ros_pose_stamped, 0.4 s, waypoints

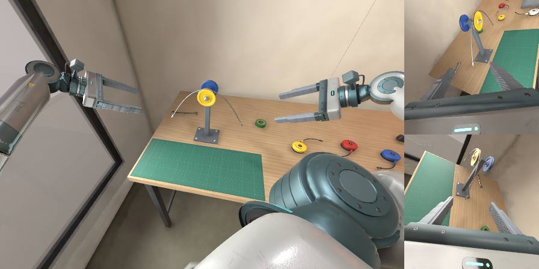R 281 -607 284, 82 19 -54, 43 -83 36, 100. L 695 -234 283, -18 -82 -54, -90 36 -25, 100. Camera 114 -59 614, 54 -49 -69, -67 -74 0
right_pose: {position: {x: 0.2808, y: -0.6074, z: 0.2837}, orientation: {x: 0.828, y: 0.289, z: 0.477, w: 0.053}}
right_gripper: {position: 0.1000}
left_pose: {position: {x: 0.6953, y: -0.2345, z: 0.2828}, orientation: {x: 0.440, y: -0.759, z: 0.355, w: 0.324}}
left_gripper: {position: 0.1001}

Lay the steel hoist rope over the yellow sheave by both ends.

finished: true
